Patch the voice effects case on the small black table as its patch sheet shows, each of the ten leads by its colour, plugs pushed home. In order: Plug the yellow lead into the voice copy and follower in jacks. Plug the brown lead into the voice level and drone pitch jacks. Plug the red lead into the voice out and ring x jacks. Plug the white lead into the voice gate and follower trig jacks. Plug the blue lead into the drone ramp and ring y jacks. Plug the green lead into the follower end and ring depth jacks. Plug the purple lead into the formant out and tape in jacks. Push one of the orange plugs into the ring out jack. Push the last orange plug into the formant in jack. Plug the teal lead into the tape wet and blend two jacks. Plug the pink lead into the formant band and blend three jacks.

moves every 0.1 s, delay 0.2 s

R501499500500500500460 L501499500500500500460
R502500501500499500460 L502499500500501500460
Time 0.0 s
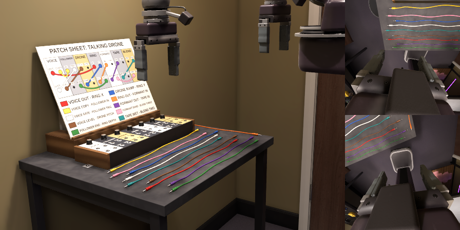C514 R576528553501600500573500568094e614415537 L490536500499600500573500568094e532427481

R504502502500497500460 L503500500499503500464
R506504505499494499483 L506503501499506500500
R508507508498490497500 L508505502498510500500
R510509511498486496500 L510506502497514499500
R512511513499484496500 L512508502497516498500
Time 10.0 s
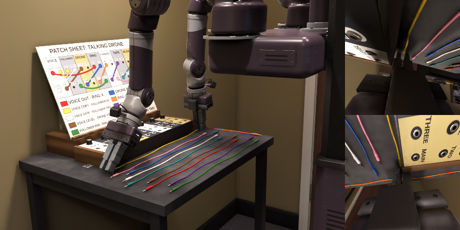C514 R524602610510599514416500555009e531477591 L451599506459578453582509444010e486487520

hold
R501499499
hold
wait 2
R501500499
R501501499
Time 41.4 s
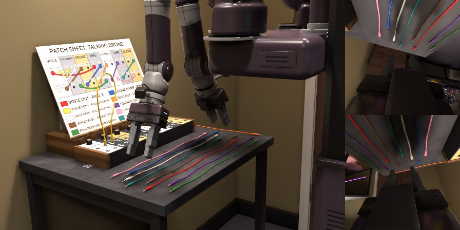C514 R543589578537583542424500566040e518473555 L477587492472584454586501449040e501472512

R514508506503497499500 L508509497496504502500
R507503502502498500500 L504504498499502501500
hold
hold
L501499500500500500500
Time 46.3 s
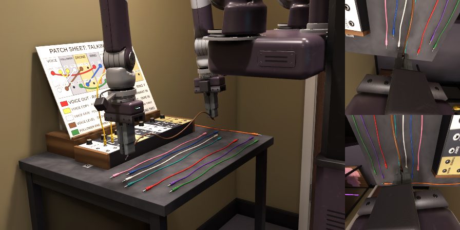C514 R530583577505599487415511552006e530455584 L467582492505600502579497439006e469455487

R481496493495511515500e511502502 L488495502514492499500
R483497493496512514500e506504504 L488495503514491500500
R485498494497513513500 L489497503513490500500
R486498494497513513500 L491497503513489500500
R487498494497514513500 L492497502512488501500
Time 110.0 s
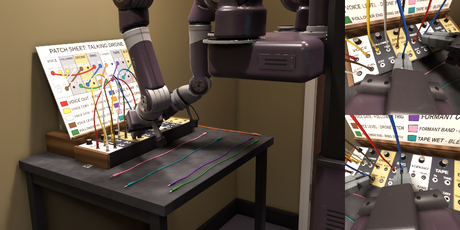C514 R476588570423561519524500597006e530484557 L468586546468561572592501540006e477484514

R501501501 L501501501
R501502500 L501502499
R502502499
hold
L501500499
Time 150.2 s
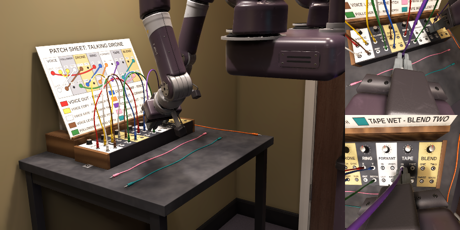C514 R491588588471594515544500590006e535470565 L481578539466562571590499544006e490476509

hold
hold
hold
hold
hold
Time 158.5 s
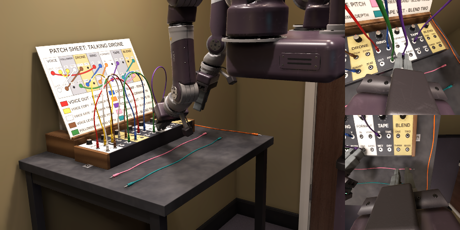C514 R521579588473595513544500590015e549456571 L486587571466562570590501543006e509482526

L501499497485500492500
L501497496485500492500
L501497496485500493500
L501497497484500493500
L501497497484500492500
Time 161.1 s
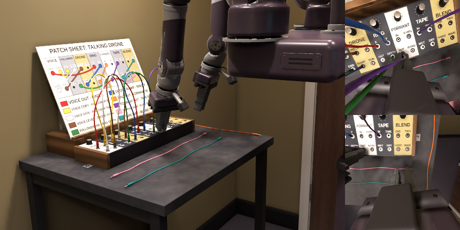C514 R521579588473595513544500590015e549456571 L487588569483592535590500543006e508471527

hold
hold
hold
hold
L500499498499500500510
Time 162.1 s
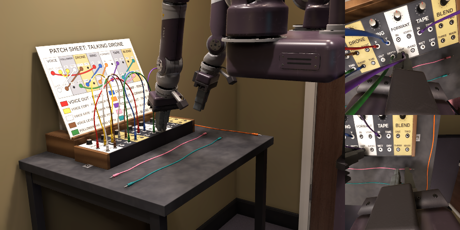C514 R521579589473595513544500590015e549456571 L487588569484593533590501543006e508471527

L501498498
L502497496
L504494491
L509486482
L512480476
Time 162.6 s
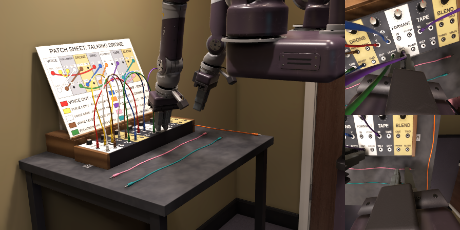C514 R521579588473595513544500590015e549456571 L487587568484593532590501543015e509469526

L512480477
L509485482
L504493491
hold
hold
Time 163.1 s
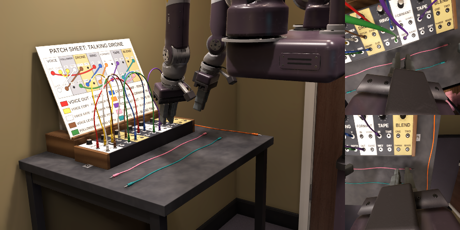C514 R521579588473595513544500590015e549456571 L492579558484593533590501543015e510459523

L501499499
hold
R503499497 L503499497 B502500500
R506499495 L505499496 B506500500
R507499494 L507499495 B509500500
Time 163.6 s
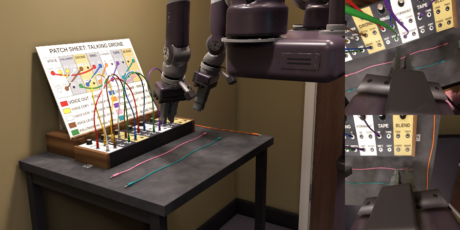C514 R521579588473595513544500590015e549456571 L493579558484593532590501543015e510459523

R508500494 L508500493 B511500500
R510500492 L510500492 B512500500
R512499491 L512499491 B513500500
R512499491 L513499490 B514500500
R512499491 L511499491 B514500500
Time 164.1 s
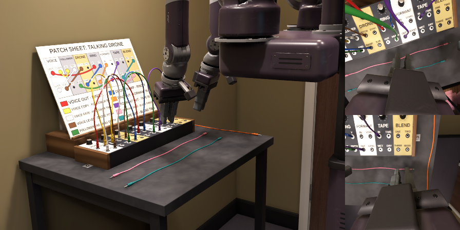C514 R521579588473595513544500590015e546455574 L493579558484593532590501543015e508458527

R510499492 L510499492 B513500500
R508499493 L509499493 B511500500
R507500494 L507499494 B508500500
R506499495 L505499496 B505500500
L503499497
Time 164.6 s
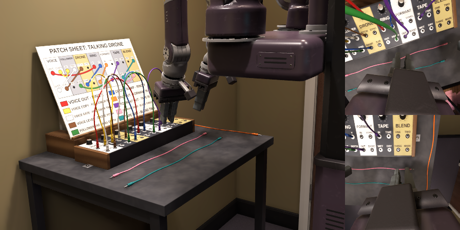C514 R521579589473595513544500590015e542455577 L492579558484593532590501543015e506457531

hold
hold
hold
hold
R502499500501502500525
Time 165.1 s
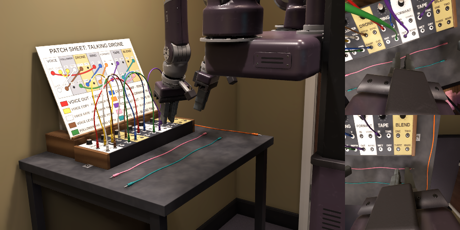C514 R521579588473595513544500590015e542454577 L493579558484593532590501543015e506457531

R504498500501504500500
R507496501502508500500
R509496503503512500500
R511495504504515500500
R512494505505517500500
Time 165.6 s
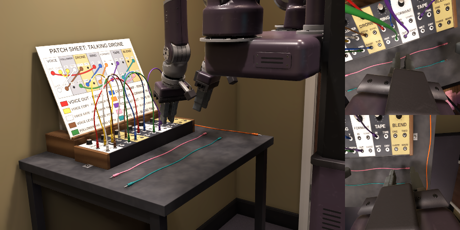C514 R523578589474595518553498585040e542454575 L493579558484593532590500543015e506457531

R512495505506518500500
R512495505506518500500
R512495505505518500500
R513495506505518500500
R513495506506518500500
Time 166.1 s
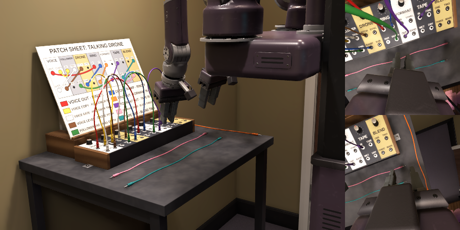C514 R530576593483592534577491563040e541452571 L493579558484593532590500543015e506457531

R512494506506518500500
R511494505506517500500
R511495506507517499500
R510495506506518499500
R509495507505517501500
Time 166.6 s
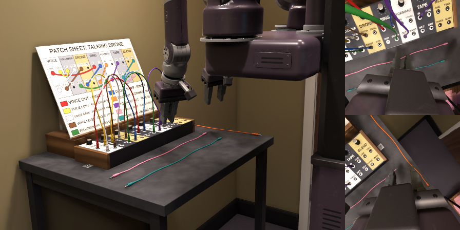C514 R536573596496588547593486533040e537453568 L493579558484593532590500543015e506457531

R506494509505517503500
R503493512504517505500
R499492513502516507500
R498491514502516508500
R498491514502516508500
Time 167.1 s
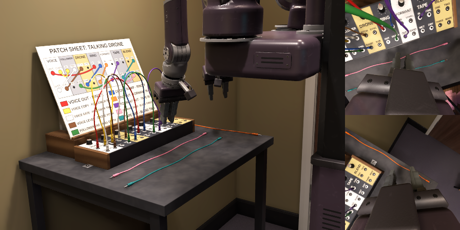C514 R539570602509584553599490500040e536451570 L493579558484593532590500543015e506457531

R497491514502516508500
R497491514502517509500
R497490515502516509500
R497490515502516508500
R498491514502516508500
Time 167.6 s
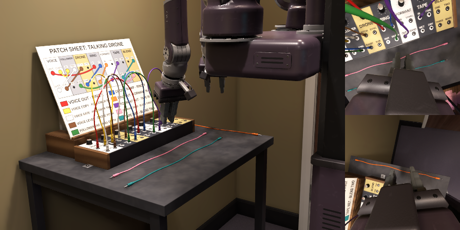C514 R538566610512584553595506468040e540448573 L493579558484593532590500543015e506457531

R497491514502516509500
R497491515503516509500
R496491515503516509500
R495492514502516509500
R491494514502515509500
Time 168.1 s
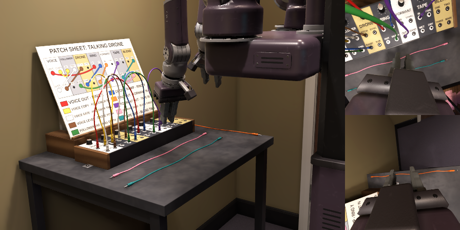C514 R536561619515584552578523442040e542445577 L493579558484593532590500543015e506457531

R486497513503515510500
R482499512503515511500
R479501512503514511500
R477501512503514511500
R477501512503514511500
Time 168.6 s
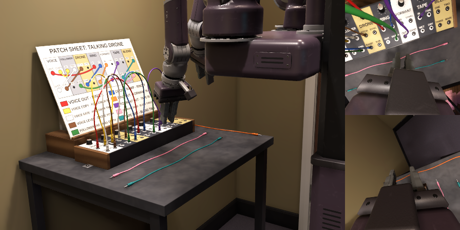C514 R529560627514584552552538424040e540447580 L493579558484593532590500543015e506457531

R477501512503514512500
R478501512503514512500
R478501512502514511500
R478501511502514511500
R477501512502514512500
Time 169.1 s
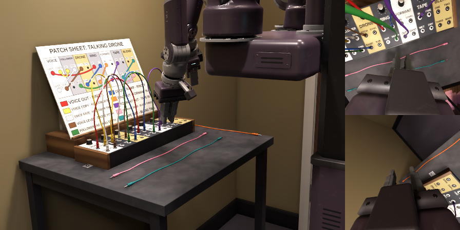C514 R516561635511584553520550416040e536453582 L493579558484593532590501543015e506457531

R478501512502514512500
R479502512502514511500
R479503511502513512500
R480507510500511514500
R481512509499508515500
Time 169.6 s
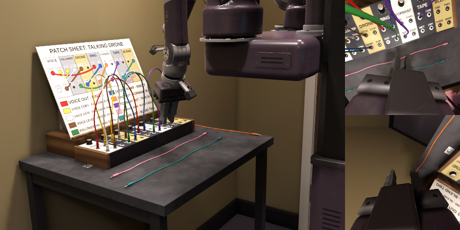C514 R504563642508584553485554417040e532460585 L493579558484593532590501543015e506457531

R482517507498506516500
R483521505497504517500
R484523505496503518500
R484523505495503518500
R484523505495503518500
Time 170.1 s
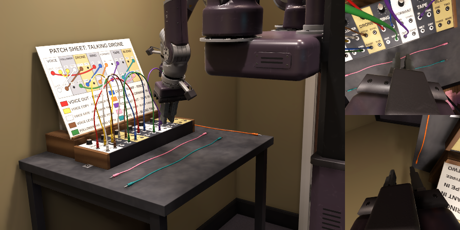C514 R494573647491586550459542419040e533470589 L493579558484593532590500543015e506457531

R484524505495503518500
R484524506494503518500
R484524506493503518500
R486522505494502516500
R488518503495502513500
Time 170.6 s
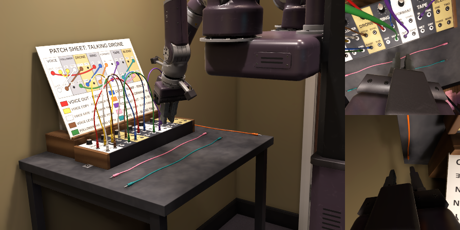C514 R484586651466584542443517420040e537487594 L493579558484593532590500543015e506457531

R492512502497501510500
R495507501498500506500
R498503499499500503500
hold
hold
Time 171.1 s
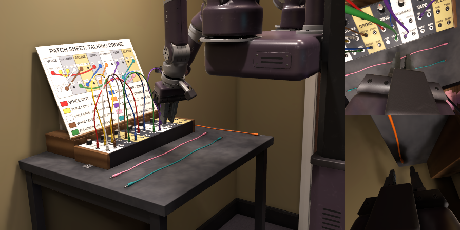C514 R479594653452579538439500421040e538497596 L493579558484593532590500543015e506457531

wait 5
R500498498
hold
hold
hold
R500505499500499500474
R500511499500498501500
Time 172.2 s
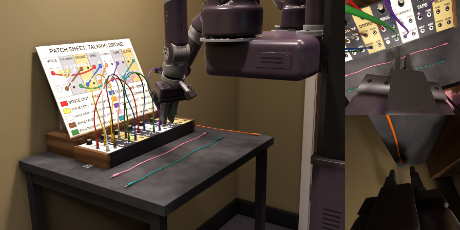C514 R479594653452579538439500421040e538497596 L493579558484593532590500543015e506457531

R500513499501498501500
R500511499
R500508499500499500500
R500503499
hold
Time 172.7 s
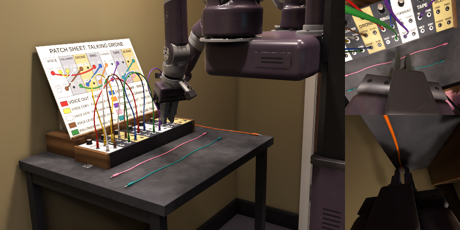C514 R479601653450579537441500419014e538503597 L493579558484593532590501543015e506457531

R500499498
hold
hold
R501498499
hold
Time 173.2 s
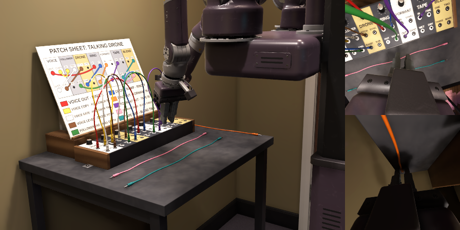C514 R479602653450579536441500419014e538504597 L493579558484593532590500543015e506457531

hold
hold
R500500498
R500501498
hold
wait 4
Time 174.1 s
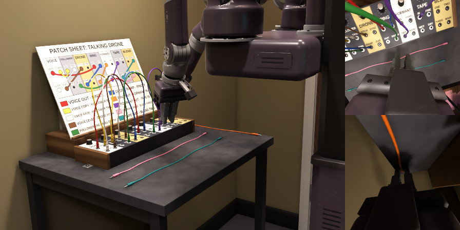C514 R479602653450579536441500419014e538504597 L493579558484593532590500543015e506457531

R500500499500500500486
hold
hold
hold
hold
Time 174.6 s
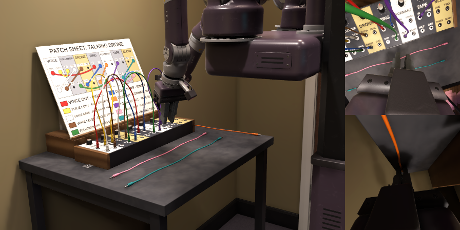C514 R479602653450579536441500419006e538504597 L493579558484593532590500543015e506457531

hold
R503496498501499498500 L500499498
R505489496502498496500 L499499497
R509476493503496494500 L498499496
R514466490504494491500 L498498494
R518458488505492487500 L497498492501500501500
R520453487505491485500 L496498492
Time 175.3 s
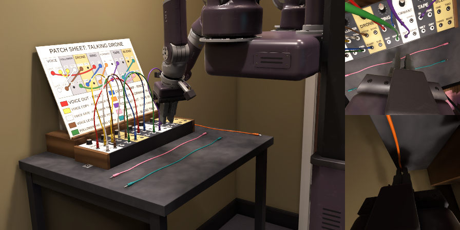C514 R481595652454581537445507417006e539493595 L492579557484593532590500543015e505457530

R520451487504490484500 L496499492
R520452487504490484500 L496499492
R519457487504490484500 L496499492501499501500
R518463486504489485500 L496498492
R516473485504487487500 L496499492
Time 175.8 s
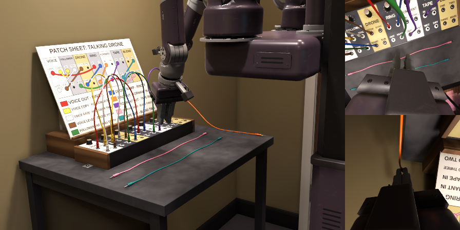C514 R491570647470587538465527410006e537460594 L490578553483593533590501544015e502456529

R513480486504485489500 L496499492501500500500
R511486487504484491500 L496498492
R510489487504483492500 L495498493501500501500
R509491487504483492500 L496499493
R509491487504483492500 L496499492
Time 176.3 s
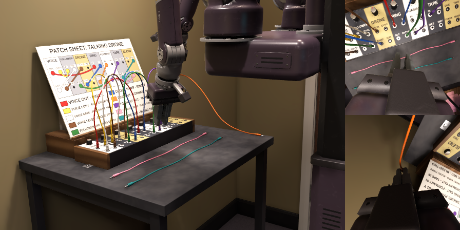C514 R497557640478590538497538408006e538446590 L487578549482592535590501544015e499456527

R508490488504483493500 L496499492
R508491487504483493500 L496499492
R508491487504483492500 L496498492
R508490488504484492500 L496498492501499501500
R507491488504484493500 L496499492
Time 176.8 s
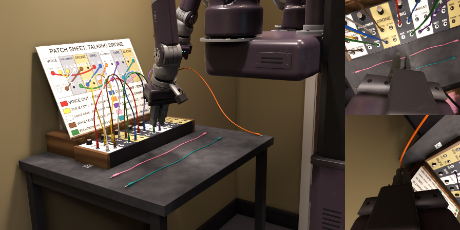C514 R501552634478590537533543416006e540440586 L484578546482592535590501544015e496456524

R507491488504483493500 L496499492
R508491488504483493500 L496499492
R507491488504483493500 L496498493
R507492488504483492500 L496498493
R507492488504483493500 L496499492
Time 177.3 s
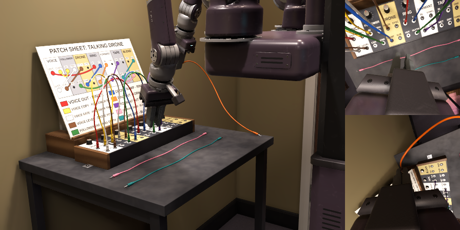C514 R504547629478590537563542435006e543434582 L482577542481591536589501545015e493456522

R507494487504484494500 L496499492
R507496487504483494500 L496498492501499500500
R507498487504483494500 L496499492
R508499487504483495500 L497499492
R508499488505483496500 L497499493
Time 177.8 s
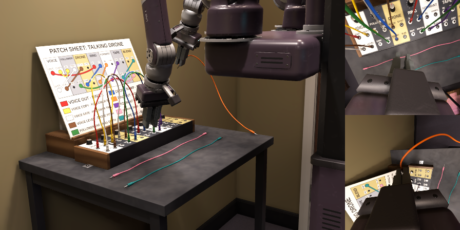C514 R507544623477590537585537463006e546430578 L479577538480591536589501545015e489456519

R507499488505483496500 L496498493
R507499487505482495500 L496498492
R507499487505482495500 L496499492
R507500487505483496500 L496499493
R507500487505483496500 L496499493
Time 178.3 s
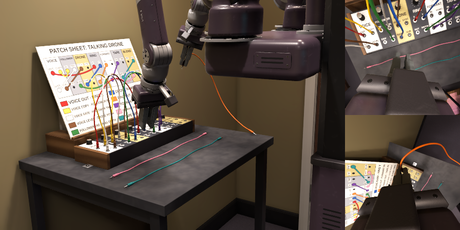C514 R510543616472589537595531497006e550429573 L477577534480591536589501545015e486455516

R507499487505483496500 L496499493501499500500
R506499486506483496500 L496498493
R506500486506483496500 L496498492
R506501485506483496500 L496499492
R506504482506483497500 L496499492
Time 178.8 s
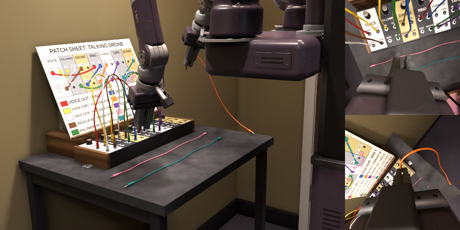C514 R514543609467587536592522531006e554429570 L474576531480591537589501546015e482455512

R505508480507482498500 L497499493
R505511478507483499500 L497499493
R505512476507483500500 L496499493
R505513475507483500500 L496498492501500501500
R504514474507483500500 L496498492
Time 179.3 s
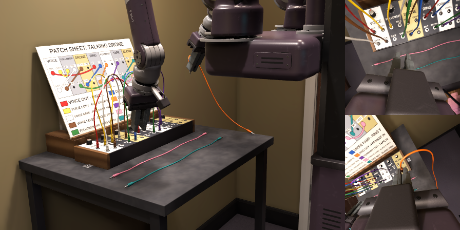C514 R516548599459584535578512562006e553432568 L472576527480591537589501546015e479455509

R504514474508483500500 L496499493
R502515473508484501500 L496499493500499500500
R496517471507486502500 L496499493
R489519468505488503500 L496499493
R483522464504490504500 L496499493
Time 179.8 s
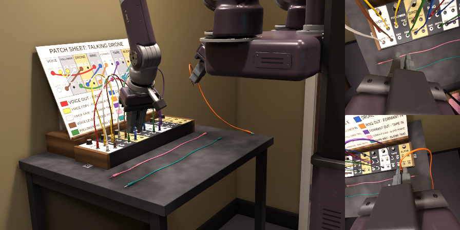C514 R517556584448579533555501584006e545442565 L469576523479590537588501547015e476455505

R477524462503492504500 L496498493
R473524462502494505500 L496498493
R472524464501495505500 L496499492
R470524468501496506500 L497499493500500499500
R467523473501497506500 L497499493
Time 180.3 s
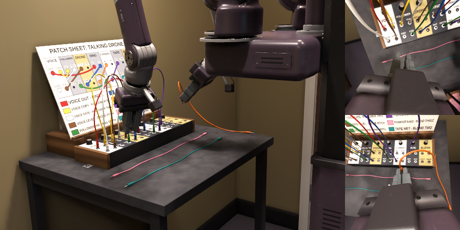C514 R505569566438573530541498591006e531460547 L467575519479590537588501547015e474455500

R465519482501498506500 L497499493500499500500
R466515491500499506500 L497499493
R470511500500499506500 L497498494
R476509505501499505500 L497498494
R484508506501500504500 L497499495
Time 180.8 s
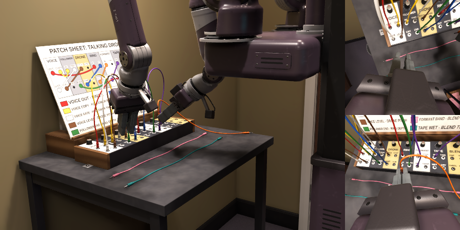C514 R486580556429565529537499593006e525475539 L464575515480591537588500547015e471454496

R492507504e511511504 L498499495e497500497
R498505501 L499499496
R500502500 L500498498
L500498499500500500500
hold
